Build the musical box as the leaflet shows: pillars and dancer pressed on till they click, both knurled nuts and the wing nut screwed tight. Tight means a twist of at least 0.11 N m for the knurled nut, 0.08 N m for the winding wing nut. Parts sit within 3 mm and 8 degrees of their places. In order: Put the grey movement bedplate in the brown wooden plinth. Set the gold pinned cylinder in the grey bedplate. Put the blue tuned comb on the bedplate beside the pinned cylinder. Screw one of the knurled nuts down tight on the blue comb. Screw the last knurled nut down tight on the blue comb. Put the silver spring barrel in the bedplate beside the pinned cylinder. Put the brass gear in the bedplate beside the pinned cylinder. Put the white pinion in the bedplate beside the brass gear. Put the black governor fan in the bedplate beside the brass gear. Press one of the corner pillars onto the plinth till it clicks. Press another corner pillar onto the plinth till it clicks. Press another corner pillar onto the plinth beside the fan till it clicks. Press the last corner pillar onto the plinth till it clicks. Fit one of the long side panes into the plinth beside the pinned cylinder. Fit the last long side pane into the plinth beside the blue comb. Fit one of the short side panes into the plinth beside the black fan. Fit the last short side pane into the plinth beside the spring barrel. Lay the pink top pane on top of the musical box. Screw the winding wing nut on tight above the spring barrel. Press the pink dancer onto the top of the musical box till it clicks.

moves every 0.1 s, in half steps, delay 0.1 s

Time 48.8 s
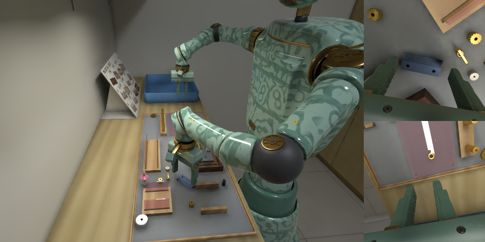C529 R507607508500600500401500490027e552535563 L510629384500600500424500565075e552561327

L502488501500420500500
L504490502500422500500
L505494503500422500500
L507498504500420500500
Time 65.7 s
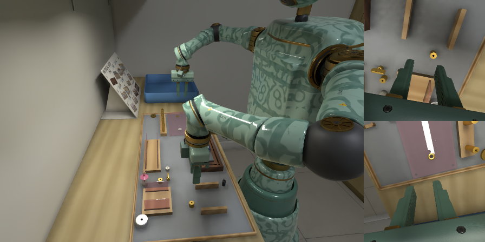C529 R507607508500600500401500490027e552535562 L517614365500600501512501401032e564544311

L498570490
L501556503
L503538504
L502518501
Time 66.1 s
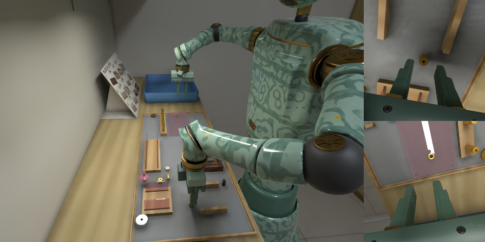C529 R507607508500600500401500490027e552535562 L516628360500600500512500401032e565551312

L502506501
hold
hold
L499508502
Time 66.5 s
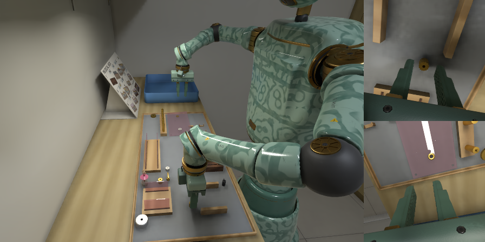C529 R507607508500600500401500490027e552535562 L516631360500600500512500401032e565552312

L501518503
L501520503
L500514500
L500508500
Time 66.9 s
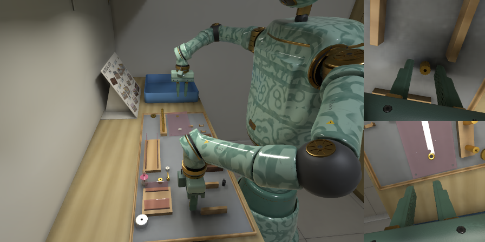C529 R507607508500600500401500490027e552535562 L516634361500600500512500401032e565554313

hold
hold
L500498500500500500475
hold
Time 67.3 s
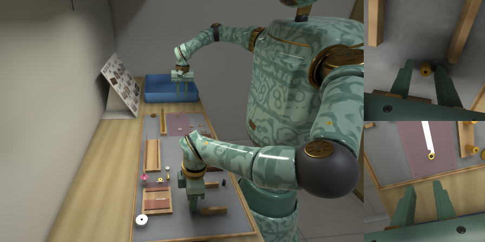C529 R507607508500600500401500490027e552535562 L516635361500600500512500401030e564555314

hold
hold
L503500499
hold
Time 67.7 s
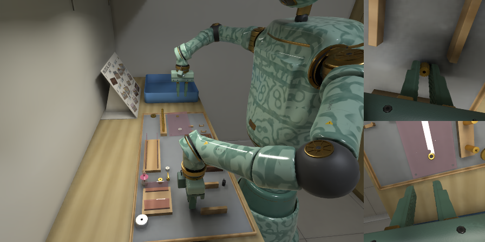C529 R507607508500600500401500490027e552535562 L516635361500600500512500401015e564555314

hold
hold
L500480500
L500456500
L500432500
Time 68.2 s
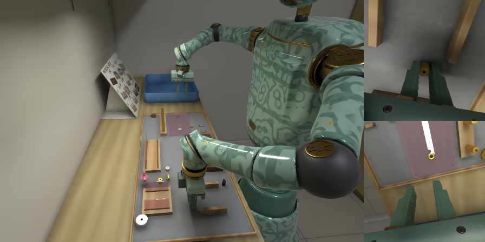C529 R507607508500600500401500490027e552535562 L516634360500600500512500401015e565554313

L501414503
L504406515
L508410533
L518444563
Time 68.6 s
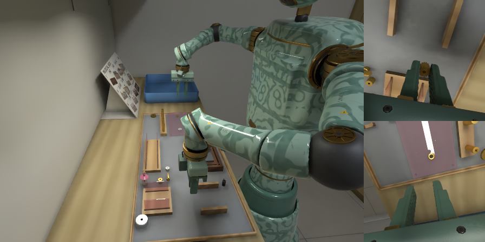C529 R507607508500600500401500490027e552535562 L516617362499600501512501401015e565546311

L527476589
L530494602
L530496602
L532498601
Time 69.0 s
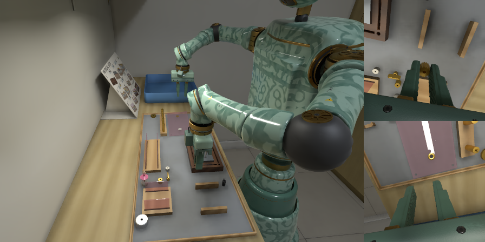C529 R507607508500600500401500490027e552535562 L521609379500600500512500401015e556543317

L531498603
L531498603500500500500
L531500603
L530502602
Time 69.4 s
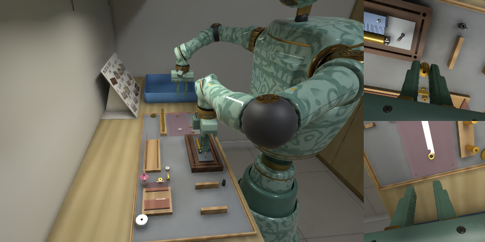C529 R507607508500600500401500490027e552535562 L527609401500600499512499401015e543542332

L528508592
L521528566
L513546540
L507546517
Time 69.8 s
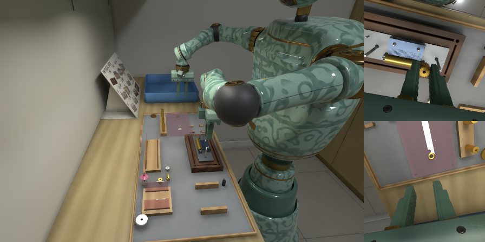C529 R507607509500600500401500490027e552535562 L533612420500600499512499401015e534544349

L503534504e506534501
L500516500
hold
L501500498
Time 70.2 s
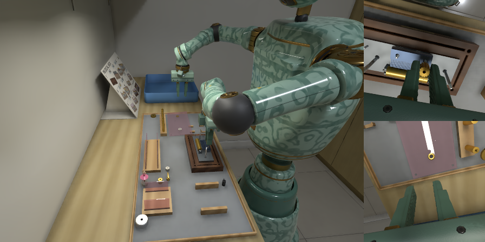C529 R507607508500600500401500490027e552535562 L534620422500600500512500401015e535551352

hold
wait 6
L501502498
L503504499
L503508499
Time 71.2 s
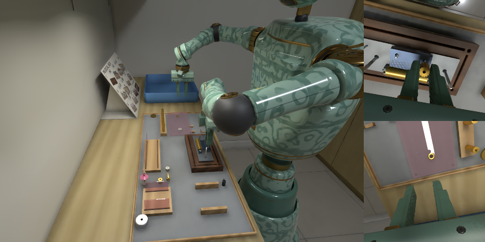C529 R507607508500600500401500490027e552535562 L534620422500600500512500401015e535551351

L502508501
L500508500
L500508500
L500508500
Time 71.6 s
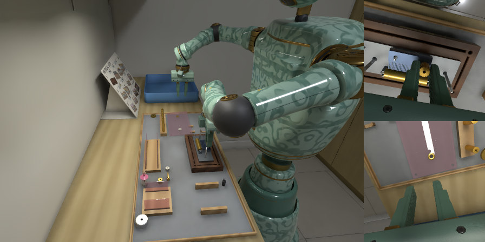C529 R507607508500600500401500490027e552535562 L534622422500600500512500401015e535552352

L500508500
L500508500
L500506500
L500500500
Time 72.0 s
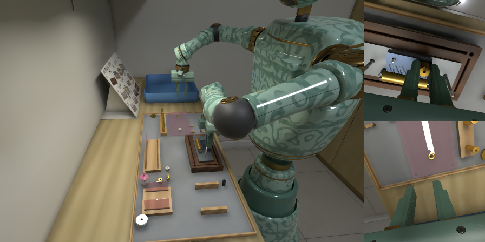C529 R507607508500600500401500490027e552535562 L534623422500600500512500401015e535553352

hold
hold
hold
hold
L500500500500508500500
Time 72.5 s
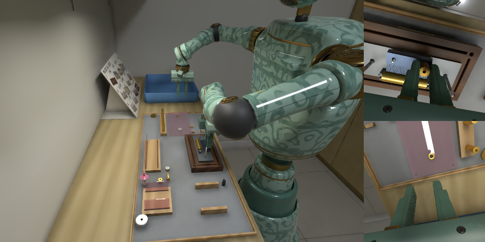C529 R507607508500600500401500490027e552535562 L534623422500600500512500401015e535553352

L500500500500550500500
L500500500500594500500
L500500500501614498500
L500500500501618498500e506520496
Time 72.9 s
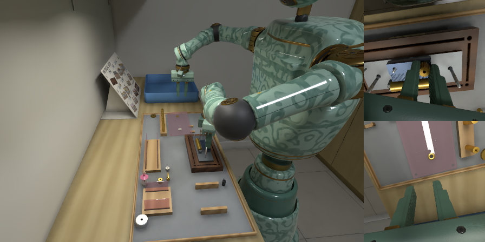C529 R507607508500600500401500490027e552535562 L534623422500600500466500406015e536554351

L500500500503618499500
L500500500503620499500
L502500501502618501500
L502500501500618500500
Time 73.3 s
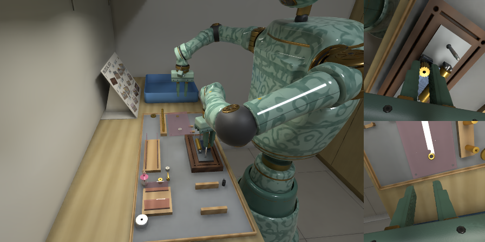C529 R507607508500600500401500490027e552535562 L534623422500600500405500467015e537558351

L502500501501620498500e507518499
L502500501501620498500
L502500501501618498500
L502500501501618498500
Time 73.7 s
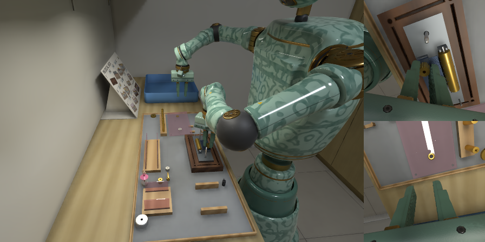C529 R507607508500600500401500490027e552535562 L534623422500600499415500553015e538561351

L502500501501620498500e510520498
L502500501501618498500
L502500501501618498500
L502500501501620498500
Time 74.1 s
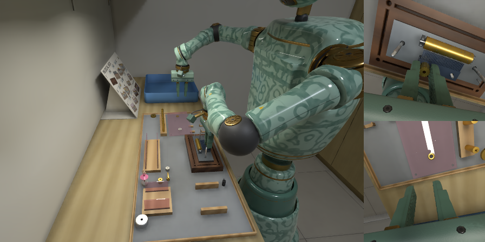C529 R507607508500600500401500490027e552535562 L534623422500600499488501599015e540564350

L502500501501620498500e510520498
L502500501503618499500
L502500501503618499500
L502500501501610498500
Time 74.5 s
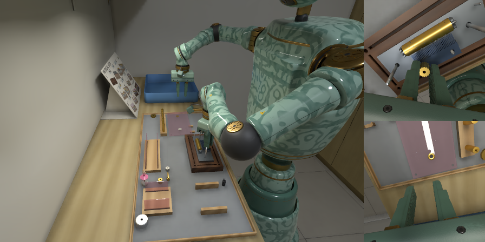C529 R507607508500600500401500490027e552535562 L534623422500600500569500572015e541567350

L502500501501568498500
L502500501501524498500
hold
hold
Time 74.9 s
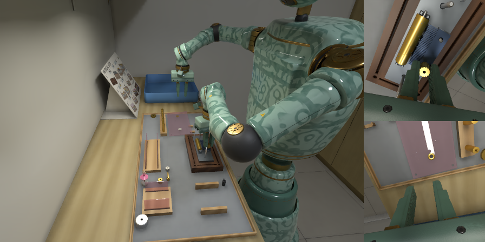C529 R507607508500600500401500490027e552535562 L534623422500600499593500538015e542569351

L502500501500500500510
L502500501500500500509
L501498498500492500500
L501498498500452500500e501500498
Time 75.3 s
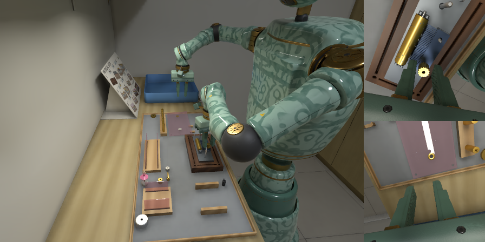C529 R507607508500600500401500490027e552535562 L534624422500600499592500538024e542569351

L500500500500410500500
L500500500500390500500
L500498500499388502500
L500498500499386502500
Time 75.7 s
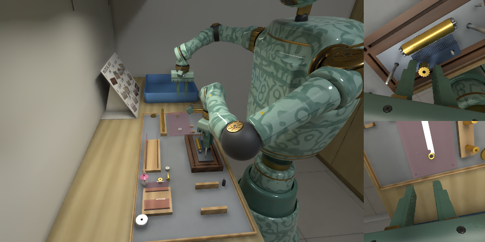C529 R507607508500600500401500490027e552535562 L534624422500600500550500587024e541567350

L500498500499386502500e493490501
L503500499500386500500
L500500500500386500500
L500498500497386501500
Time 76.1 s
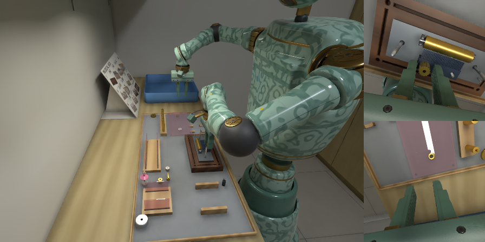C529 R507607508500600500401500490027e552535562 L534624422500600500467500595024e540565350

L500500500497386501500e494486504
L500500500499384502500
L501500498500386500500
L503498499500386500500
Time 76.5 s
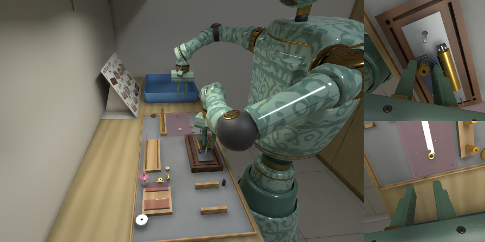C529 R507607508500600500401500490027e552535562 L534624422500600499407500537024e538561351

L500498500499386502500e495488502
L502500501499386502500
L500498500500386500500
L500498500500386500500
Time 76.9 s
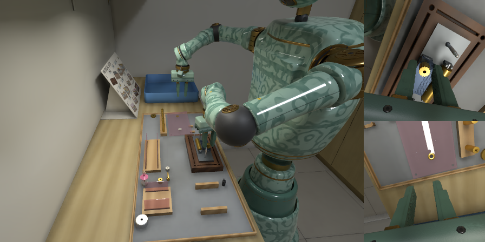C529 R507607508500600500401500490027e552535562 L534624422500600499411499454024e537558351

L501500498500386500500
L502500501500386500500e496490503
L502498501499386502500
L500498500499386502500
